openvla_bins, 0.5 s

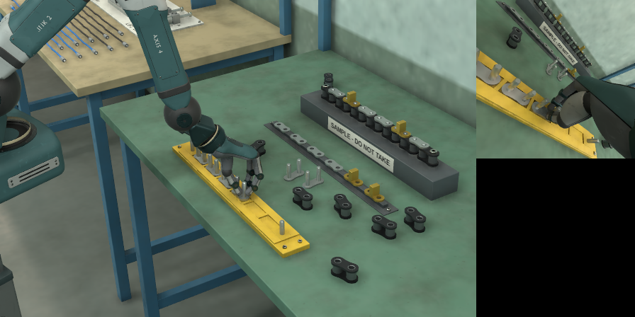R 11 66 1712, 10 91 40, 94 -21 25, 2, tips 15 37 124, 21 53 125, 4 55 126. Base. Camera 950, -5 -86 -50

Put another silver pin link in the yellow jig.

127 128 127 129 131 122 31 126 119 130 128 135 128 128 134 129 128 128 128
